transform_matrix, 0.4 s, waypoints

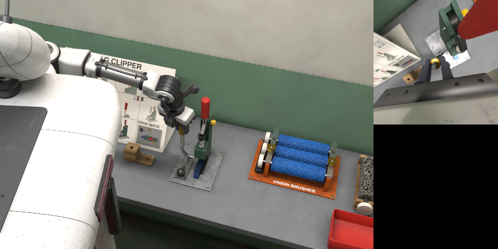R 611 -309 173, 27 -17 -95, -54 -84 0, 23. Base. Camera -556 -386 1291, 73 4 -69, 6 -100 1
matrix: 0.799 -0.537 0.270 0.611 -0.510 -0.844 -0.168 -0.309 0.318 -0.004 -0.948 0.173; gripper: 0.023
base: 0.000 0.000 0.000

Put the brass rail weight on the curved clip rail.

matrix: 0.798 -0.538 0.272 0.611 -0.510 -0.843 -0.169 -0.310 0.321 -0.004 -0.947 0.169; gripper: 0.036
base: 0.000 0.000 0.001
